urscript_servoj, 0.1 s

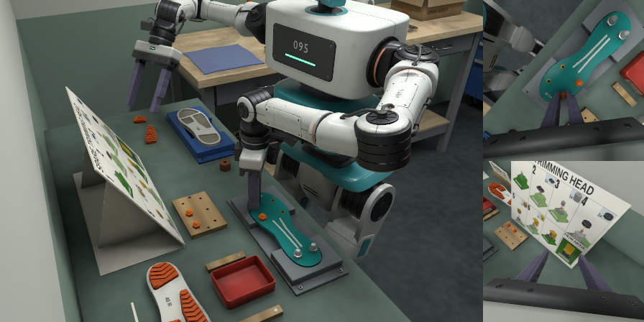R joints 46 87 -33 134 -98 69 28, 436 -302 193, 54 19 -82, 34 -94 0, 76. L joints 90 28 -99 118 -95 82 -139, 349 71 45, 0 0 -100, 77 64 0, 16. Torso joints 379. Base. Camera 873 688 702, -51 -65 -55, -78 62 -1
servoj([0.8034, 1.5265, -0.5813, 2.3373, -1.7145, 1.2067, 0.4828]) # right
rq_move(103) # right
servoj([1.5628, 0.4859, -1.7322, 2.0621, -1.6532, 1.4279, -2.4335]) # left
rq_move(224) # left
set_torso([0.379])
set_base([0.000, 0.000, 0.0000])

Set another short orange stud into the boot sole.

servoj([0.8040, 1.5246, -0.5811, 2.3360, -1.7148, 1.2082, 0.4822]) # right
servoj([1.5659, 0.4835, -1.7418, 2.0607, -1.6547, 1.4202, -2.8208]) # left
rq_move(194) # left
set_base([0.000, 0.000, -0.0001])
